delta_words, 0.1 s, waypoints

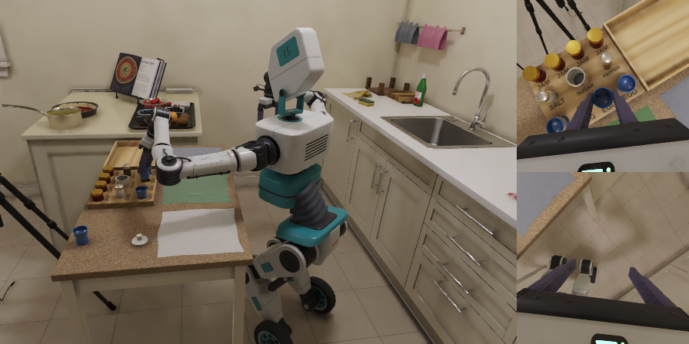R 80 604 1772, 0 100 0, 63 0 77, 128. L -452 663 1356, -36 93 8, 22 0 97, 45. Base. Camera 744, 2 44 90, 100 -4 0

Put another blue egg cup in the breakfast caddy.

R right 0 L down 3 near 1 close 3 B500500500
